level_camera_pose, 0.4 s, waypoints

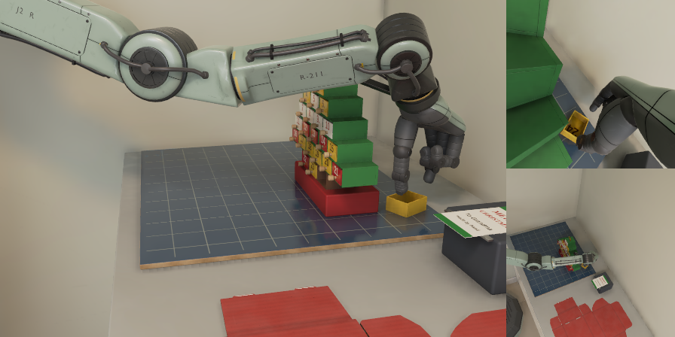R 270 293 831, -5 100 7, 77 0 63, 37, tips 20 18 149, 19 94 150, 8 53 89, -13 48 79. Base. Camera 363, 0 31 95, 100 1 0
R567573458495600507577500563037t500500500i500500500m500500500r500500500 B500500500

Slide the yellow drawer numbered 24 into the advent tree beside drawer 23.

R567582457495600507579500561037t500501500m499499500
